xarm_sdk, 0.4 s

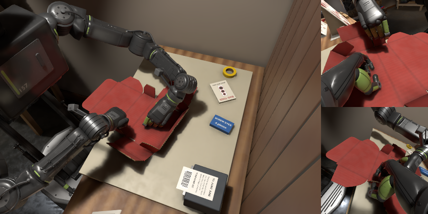R 349 67 50, -21 0 -98, 1 100 0, 11, tips 17 29 106, 18 65 107, 6 44 74, -10 40 66, -21 39 59. L 434 187 8, -42 0 -91, 1 100 -1, 7, tips 19 -31 103, 18 -63 105, 6 -43 73, -10 -41 65, -21 -39 58. Base. Camera 809 -256 895, -34 47 -81, 84 54 -3
right.set_servo_cartesian([349.2, 66.8, 49.7, 179.9, -12.1, 179.7])
right.set_gripper_position(97)
right.move_thumb(16.9, 28.6, 105.7)
right.move_index(17.6, 65.1, 107.0)
right.move_middle(6.4, 44.0, 73.9)
right.move_ring(-9.9, 39.7, 65.6)
right.move_little(-21.2, 39.1, 59.5)
left.set_servo_cartesian([433.9, 186.9, 8.1, -179.7, -24.8, 179.3])
left.set_gripper_position(65)
left.move_thumb(19.3, -30.7, 103.4)
left.move_index(18.4, -62.6, 104.5)
left.move_middle(6.5, -43.3, 73.0)
left.move_ring(-9.8, -40.7, 64.6)
left.move_little(-21.4, -39.4, 58.1)
base.move(0.0, 0.0, 0.0)

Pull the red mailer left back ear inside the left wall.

right.set_servo_cartesian([350.1, 66.5, 41.8, 179.8, -11.8, 179.7])
right.set_gripper_position(63)
right.move_thumb(16.8, 32.3, 106.1)
right.move_index(17.8, 59.8, 107.6)
right.move_middle(6.3, 44.3, 74.0)
right.move_ring(-10.0, 40.3, 65.7)
right.move_little(-20.4, 39.1, 59.2)
left.set_servo_cartesian([431.3, 187.8, -3.8, -180.1, -25.4, 179.5])
left.set_gripper_position(105)
left.move_thumb(17.1, -27.6, 106.4)
left.move_index(17.2, -66.4, 107.5)
left.move_middle(6.5, -43.4, 72.4)
left.move_ring(-9.8, -40.6, 64.7)
left.move_little(-21.2, -39.4, 58.2)
base.move(0.0, 0.1, 0.0)
